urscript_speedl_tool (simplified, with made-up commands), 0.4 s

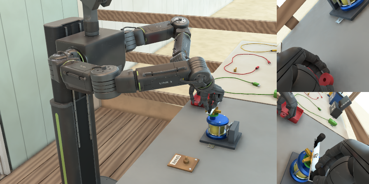R 238 558 1130, 0 100 7, 73 -5 68, 10, tips 12 27 104, 20 49 105, 5 50 105, -9 36 47, -18 35 42. L 245 685 1432, 0 100 0, -83 0 55, 18, tips 13 -24 104, 20 -55 105, 5 -55 105, -8 -34 52, -18 -33 47. Base. Camera 720, -1 40 92, 100 3 0

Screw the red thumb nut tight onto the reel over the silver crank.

right: speedl(in_tool([-0.001, 0.001, 0.003, 0.00, 0.00, 0.00]), a=5)
right: rq_move(255)
right: set_thumb([0.000, 0.000, 0.000])
right: set_index([0.000, 0.000, 0.000])
right: set_middle([0.000, 0.000, 0.000])
right: set_ring([0.000, 0.000, 0.000])
right: set_little([0.000, 0.000, 0.000])
left: speedl(in_tool([0.000, 0.000, -0.008, 0.00, 0.00, 0.00]), a=5)
left: rq_move(242)
left: set_thumb([0.000, 0.000, 0.000])
left: set_index([0.000, 0.000, 0.000])
left: set_middle([0.000, 0.000, 0.000])
left: set_ring([0.000, 0.000, -0.003])
left: set_little([0.000, -0.003, -0.005])
set_base([0.000, 0.000, 0.000])
